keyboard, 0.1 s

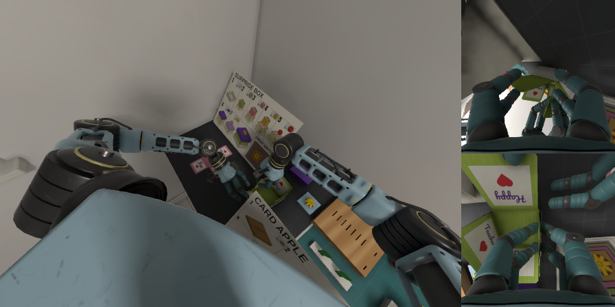R 132 590 242, -18 98 -11, -51 0 86, 0, tips 19 -4 130, 19 7 130, -19 7 131, -19 -4 131. L 50 592 206, 62 60 -50, 14 54 83, 49, tips 19 33 131, 19 -33 131, -19 -38 131, -19 33 131. Base. Camera 664, 0 84 54, 100 0 0

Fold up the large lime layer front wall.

L> d4 f4 s1 i4 e1
